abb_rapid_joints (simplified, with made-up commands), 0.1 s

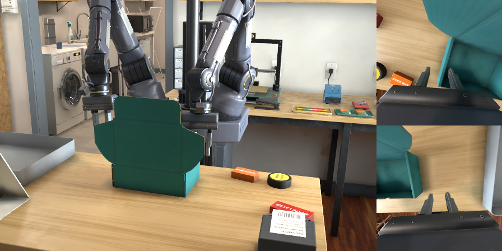R joints -12 23 -13 121 -17 31 14, 403 -197 137, 11 11 -99, -1 -99 -11, 30. L joints -24 35 -16 113 -26 31 40, 448 148 116, 15 2 -99, 13 -99 0, 45. Torso joints 527. Base. Camera 1635 426 549, -93 -25 -28, -26 97 1
T_ROB_R: MoveAbsJ [-11.5,22.7,-13.0,120.7,-17.2,31.5,14.1], v10, fine, tool0;
T_ROB_R: g_MoveTo 30.4;
T_ROB_L: MoveAbsJ [-24.0,35.4,-16.4,112.8,-26.4,30.8,39.7], v10, fine, tool0;
T_ROB_L: g_MoveTo 45.5;
Set_torso [526.8];
Set_base [0.0,0.0,0.0];

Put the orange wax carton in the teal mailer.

T_ROB_R: MoveAbsJ [-5.3,18.2,-12.1,123.7,-15.4,30.2,6.5], v300, fine, tool0;
T_ROB_L: MoveAbsJ [-26.5,33.0,-23.2,117.8,-24.6,28.8,50.8], v300, fine, tool0;
T_ROB_L: g_MoveTo 53.5;
